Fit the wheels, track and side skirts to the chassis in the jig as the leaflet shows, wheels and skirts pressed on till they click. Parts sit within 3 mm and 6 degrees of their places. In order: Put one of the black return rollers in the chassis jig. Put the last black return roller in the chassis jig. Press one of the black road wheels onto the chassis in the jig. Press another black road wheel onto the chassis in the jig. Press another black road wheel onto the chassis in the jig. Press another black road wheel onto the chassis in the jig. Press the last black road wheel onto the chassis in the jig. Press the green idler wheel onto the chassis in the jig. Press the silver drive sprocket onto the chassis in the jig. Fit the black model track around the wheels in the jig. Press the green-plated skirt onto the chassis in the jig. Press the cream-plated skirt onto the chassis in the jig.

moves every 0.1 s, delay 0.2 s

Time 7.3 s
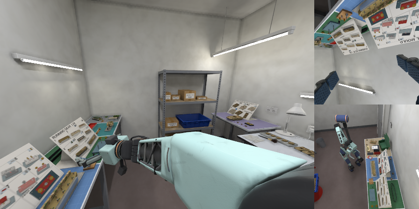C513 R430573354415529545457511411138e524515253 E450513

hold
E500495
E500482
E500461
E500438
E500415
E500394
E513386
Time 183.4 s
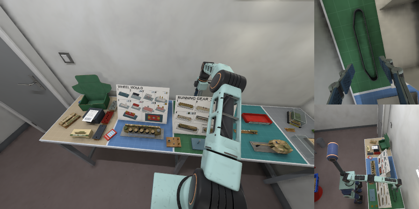C545 R584651417501600499493499400066e567558335 E506546

R500520500501501500500
R500507500
hold
hold
R500501500
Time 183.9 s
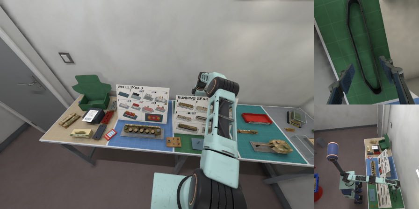C545 R584667417500600500491500400066e567565337 E506546

R500507500
R499514500
R499516500500500499500
R500513500
R500507500
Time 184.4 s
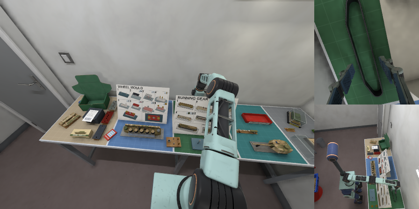C545 R584671417500600500491500400066e567568338 E506546

R500502500
hold
R500500500500500500460
R500500500500500500460
R500500500500500500460
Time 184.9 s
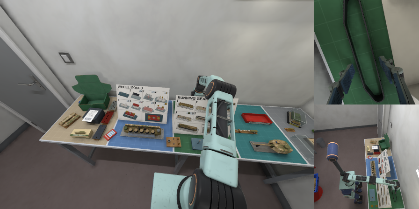C545 R584673417501600500491500400066e567569338 E506546

R500499500500500500460
R500500500500500500460
R500500500500500500490
R500500500500500500490
R500500500500500500490
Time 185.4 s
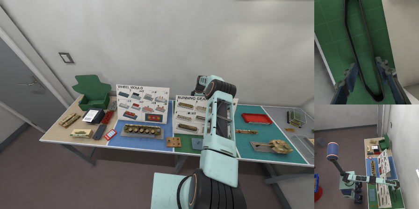C545 R584673417501600500491500400048e567569338 E506546

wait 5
Re496499501
Re489498503
Re488498503
R500499500e488498503
R500488500e490492501
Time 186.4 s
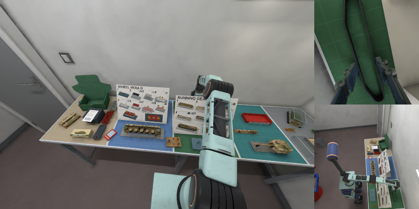C545 R584673417501600500491500400047e565568339 E506546

R500475501
R500459500
R500448499500500500500
R499440499
R499439499500500500500
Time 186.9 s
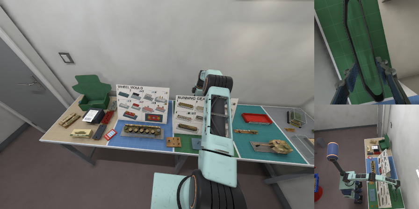C545 R584660417501600500491500400047e561562338 E506546

R500439500
R500439499500500501500
R499439499
R499439499500500500500
R498441494
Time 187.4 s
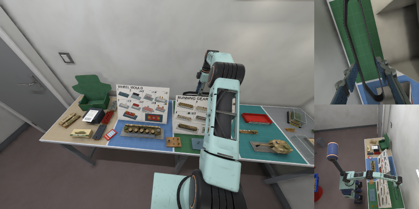C545 R584626416501600501491502400047e559546332 E506546

R496444486500499500500
R494456479503493498500
R493472474505487495500
R491479471506483494500
R490483466507481494500
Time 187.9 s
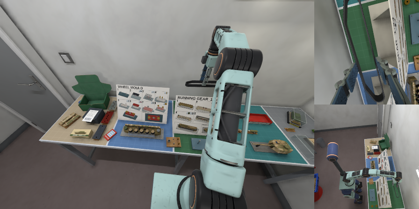C545 R581598409503600505498505400047e556533323 E506546

R488488458508479494500
R485492452509477493500
R479493449509474492500
R473494451509471492500
R467496461506469492500
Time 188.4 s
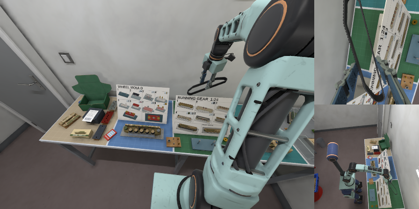C545 R574591387511596525539519410047e547506291 E506546

R463497473503469491500
R459499485500468492500
R456500492498467492500
R453500498498467492500
R452500500498468492500
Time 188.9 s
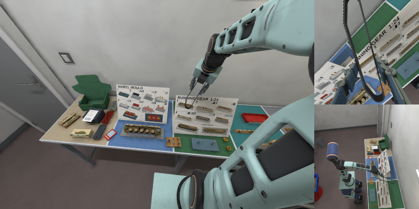C545 R555589371507592539586515451047e538499262 E506546

R451501500499468492500
R451501499499467492500
R451501496498467492500
R452502494497468493500
R454503491495468493500
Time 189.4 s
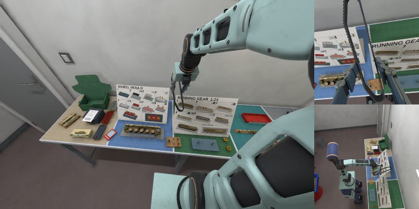C545 R528589370498592538599497511047e536499260 E506546

R455503489493468493500
R456504486492468494500
R457505484491468494500
R458505483491468493500e490504520
R459507483491468493500e488505522
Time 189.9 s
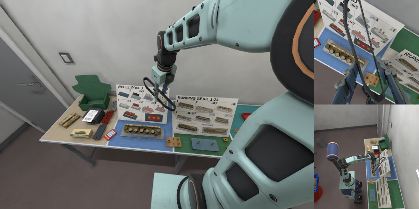C545 R503591364492597523573490567047e535499267 E506546

R461511483492468493500
R467516485492470494500
R471523487493475495500
R475532490495481497500
R483542493498490499500
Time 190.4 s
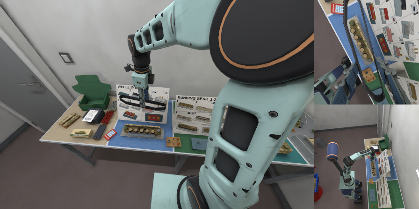C545 R482597355498600504521497598047e529502280 E506546

R491548496
R497551498
R500552499500501500500
R501551500
R501551500
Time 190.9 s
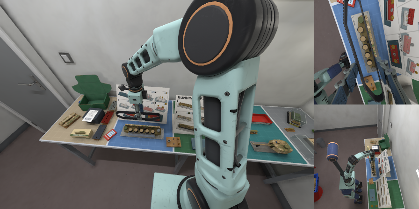C545 R475622352500600500509500600047e523508293 E506546

R501551500
R501548500
R501538500
R501525500
R501512499
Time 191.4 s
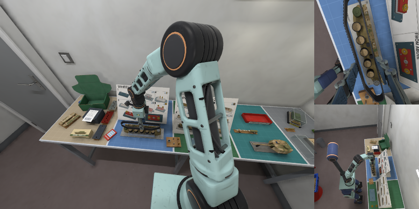C545 R476650352501600500509500600047e517517306 E506546

hold
R500499500
hold
R500501501
R501503501
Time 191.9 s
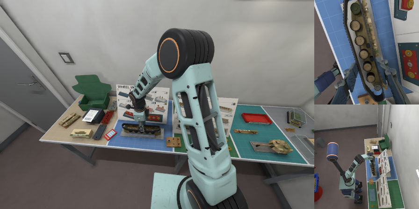C545 R476655352500600500509500600047e515520309 E506546

R502504501500500501500
R502504500
R502505500
R501505500
R500505501
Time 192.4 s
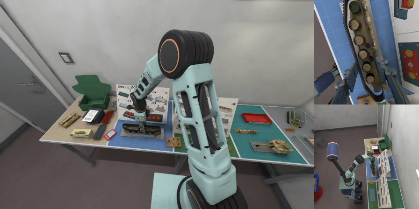C545 R477657353499600500509500600047e516521311 E506546

R500504500
R500505500
R500506500
R500506500
R500505500
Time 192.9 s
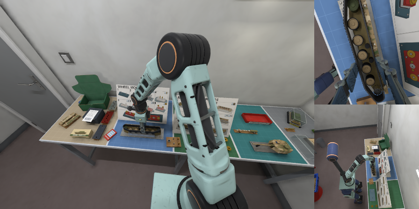C545 R477660353499600500509500600047e515522312 E506546

R500505500
hold
R500501500
hold
hold
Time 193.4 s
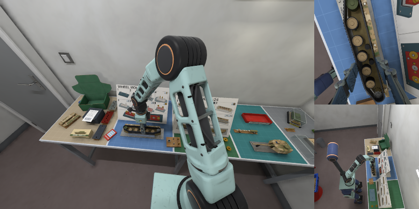C545 R477662353499600500509500600047e514524313 E506546

R500500500500500501510
R500500500500500501507
hold
hold
hold
hold
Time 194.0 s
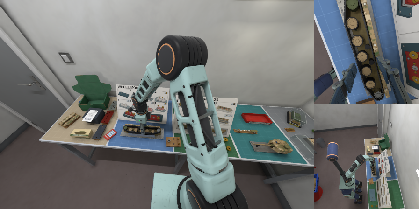C545 R477662353499600500509500600055e515524313 E506546

R500489500500500500488
R500477500501500500500
R500468501503500502500
R500468501507500504500
R500480502515500508500
R499493502521500512500
